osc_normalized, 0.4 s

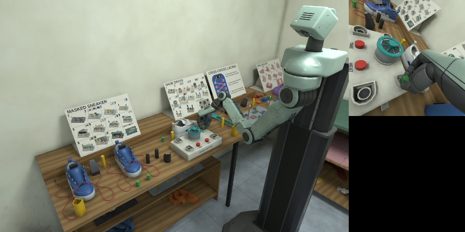R 35 -598 92, 3 -1 -100, 70 -71 3, 9, tips 19 36 149, 21 74 150, 8 54 76, -14 51 67. Base. Camera 1085 420 952, -54 -70 -47, -79 62 -1

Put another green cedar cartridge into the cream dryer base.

[0.028, -0.009, 0.222, -0.002, 0.000, -0.042, 0.58, -0.001, -0.061, 0.001, -0.010, 0.071, 0.000, 0.000, -0.005, 0.059, 0.000, -0.019, 0.052, 0.000, 0.000, 0.000]
